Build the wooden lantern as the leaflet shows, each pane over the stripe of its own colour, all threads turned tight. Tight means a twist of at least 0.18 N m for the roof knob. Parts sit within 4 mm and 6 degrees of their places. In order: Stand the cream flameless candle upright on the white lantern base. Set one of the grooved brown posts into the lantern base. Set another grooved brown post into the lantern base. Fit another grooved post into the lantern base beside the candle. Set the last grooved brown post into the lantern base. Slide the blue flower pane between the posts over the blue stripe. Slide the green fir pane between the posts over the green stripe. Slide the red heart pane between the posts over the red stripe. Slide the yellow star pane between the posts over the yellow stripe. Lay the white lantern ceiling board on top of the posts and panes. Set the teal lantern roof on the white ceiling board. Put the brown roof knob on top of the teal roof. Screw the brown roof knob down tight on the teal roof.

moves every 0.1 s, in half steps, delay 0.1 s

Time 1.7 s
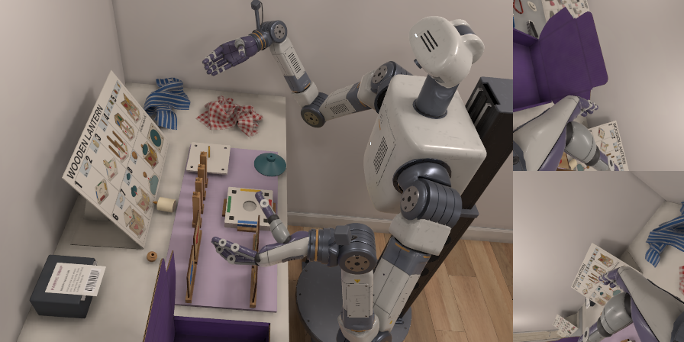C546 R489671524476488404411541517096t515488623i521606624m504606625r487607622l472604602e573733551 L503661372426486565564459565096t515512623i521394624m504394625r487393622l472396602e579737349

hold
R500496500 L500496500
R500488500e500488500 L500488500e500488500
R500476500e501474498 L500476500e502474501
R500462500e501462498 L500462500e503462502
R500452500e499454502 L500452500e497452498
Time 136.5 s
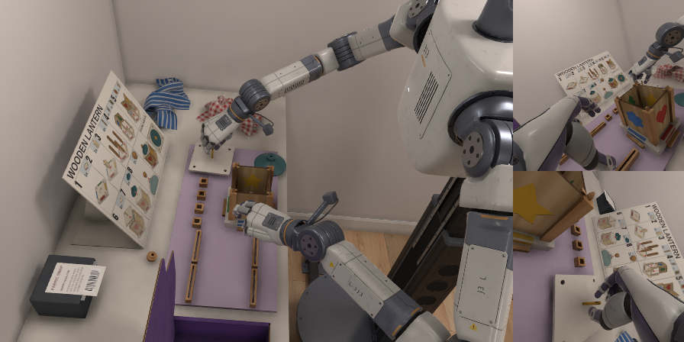C546 R484730491476594524426498432007t515531624i516564625m506543575r490540567l478539559e581666538 L516707404485589542586533462082t515502624i524405625m507405625r490460566l479461560e596667309

R500502500t500505500i500496500
Rt499505500i500496500
Rt499505500i500496500
Rt500499500i500496500
Rt500498500i500495500
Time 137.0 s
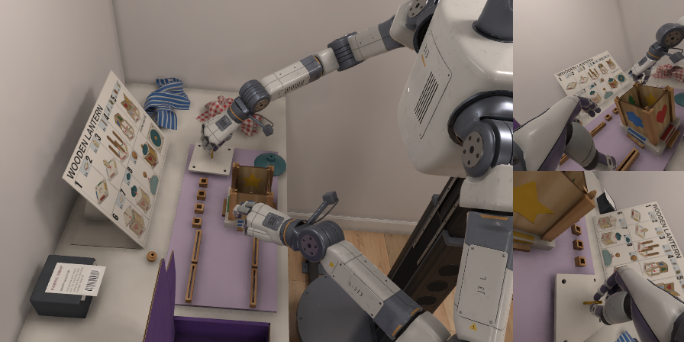C546 R484731491476594524426498432000t515538625i516558625m506543575r490540567l478539559e581666538 L516707404485589542586533462082t515502624i524405625m507405625r490460566l479461560e596667309

Rt501505499i501497499r500500499
Rt501513496i501492496m500500497r500500497l501500498
Rt502519494i503486494
Rt502518493i503484493m500500497r500500497l501501497
Rm500500497r500500497
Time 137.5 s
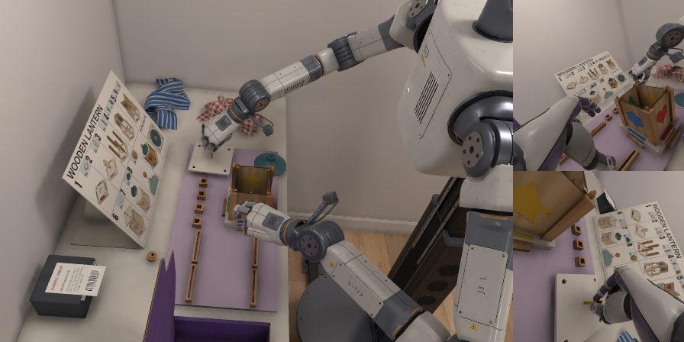C546 R484731491476594524426498432000t515540624i516556625m506544572r490540564l479539558e581666538 L516707404485589542586533462082t515502624i524405625m507405625r490460566l479461560e596667309

Rm500500497l501499498
Rt502516494
Rl501498499
hold
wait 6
R500486500
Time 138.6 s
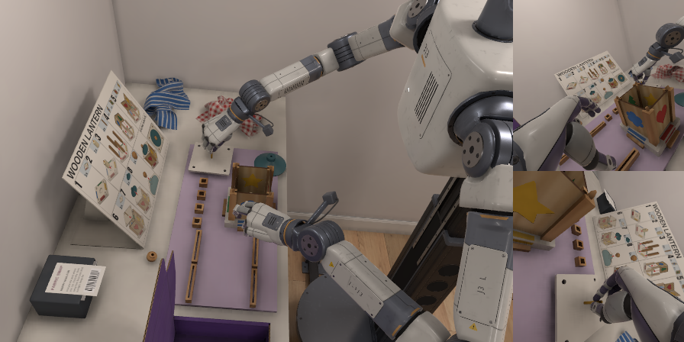C546 R484731491476594524426498432000t515541624i517555625m506544569r490540561l480538555e581666538 L516707404485589542586533462082t515502624i524405625m507405625r490460566l479461560e596667309

R500474500
R499466502
R500472500
R500482500
hold
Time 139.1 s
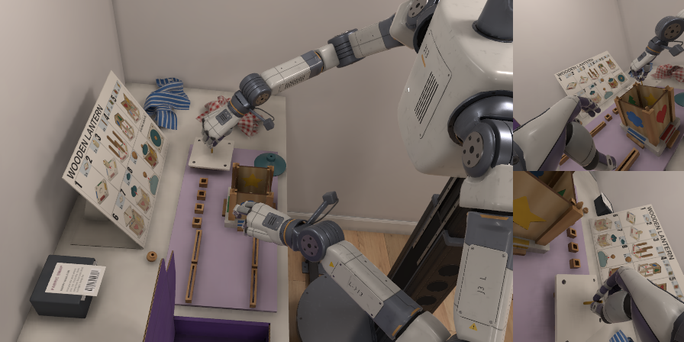C546 R484725492476594524426498432000t515541624i517555625m506544569r490540561l480538555e581664539 L516707404485589542586533462082t515502624i524405625m507405625r490460566l479461560e596667309

hold
hold
R500480500
R500456500
R502430497e494470523
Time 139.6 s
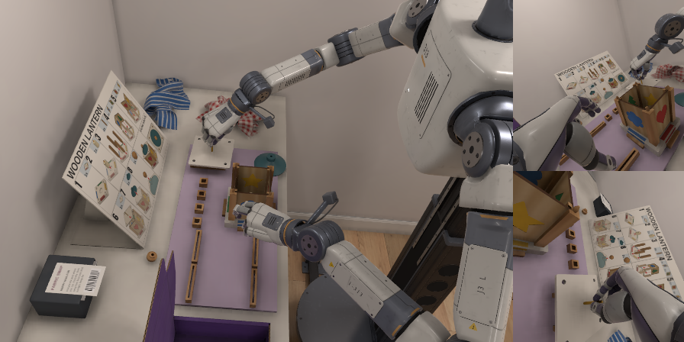C546 R484722492476594524426498432000t515541624i517555625m506544569r490540561l480538555e581663540 L516707404485589542586533462082t515502624i524405625m507405625r490460566l479461560e596667309

R507416490e493468524
R515406476500498500500
R525408461
R534418446500498500500
R542432434
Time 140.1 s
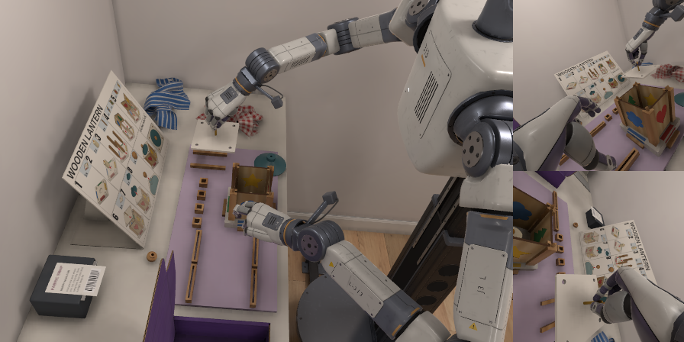C546 R488700486475594524427498432000t515541624i517555625m506544569r490540561l480538555e579657545 L516707404485589542586533462082t515502624i524405625m507405625r490460566l479461560e596667309

R547446423499498502500
R551460418
R556472412499498502500
R557480410
R556486412500498500500
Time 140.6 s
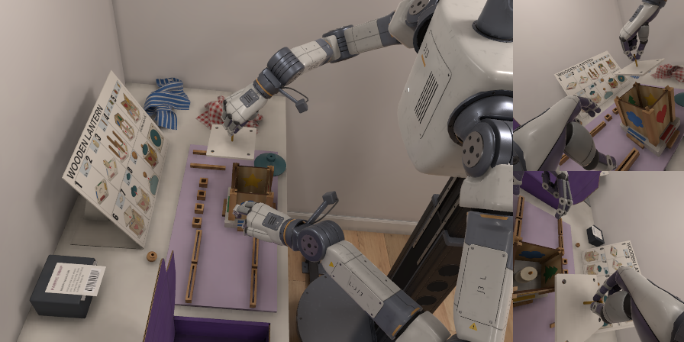C546 R501689466473594523428496431000t515541624i517555625m506544569r490540561l480538555e576661540 L516707404485589542586533462082t515502624i524405625m507405625r490460566l479461560e596667309

R557492413500498500500
R554504418499498502500
R548518426
R529530452500498500500
R511534481
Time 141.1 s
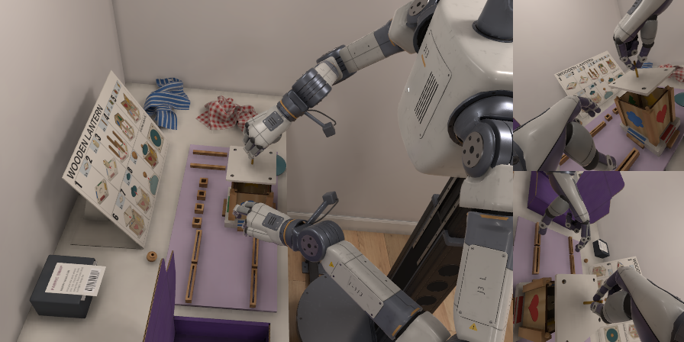C546 R514690445472593522429495430000t515541624i517555625m506544569r490540561l480538555e573671526 L516707404485589542586533462082t515502624i524405625m507405625r490460566l479461560e596667309

R501524498
R500510503
hold
hold
hold
